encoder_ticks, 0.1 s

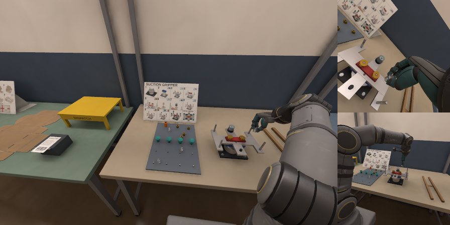R joints 11 7 -28 84 30 63 -47, 465 -205 196, 0 1 -100, 100 4 0, 4, tips 12 30 104, 20 48 106, 5 44 105. Torso joints 400. Base. Camera 27 168 562, 82 9 -57, 11 -99 0
2178,2130,1730,2998,2389,2769,1508,4,12,30,104,20,48,106,5,44,105,400,0,0,2048

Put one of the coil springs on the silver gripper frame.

2249,2163,1702,3000,2451,2789,1400,0,15,41,100,18,38,102,5,42,105,400,0,0,2048
